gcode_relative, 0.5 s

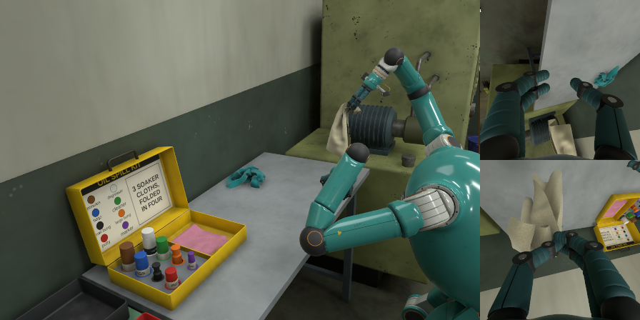R 427 -189 1261, 57 23 -79, -11 97 20, 0, tips 0 -3 143, 12 -2 144, -12 4 147. L 396 111 1015, 44 -37 -82, 90 25 37, 32, tips 0 25 146, 12 -24 146, -12 -24 146. Base. Camera 0 1317 1643, 51 -78 -37, -85 -53 -6

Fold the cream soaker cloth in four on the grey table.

T2 G91 G1 X0.0 Y0.0 Z0.0 A0.0 B0.0 C0.0 S31.3
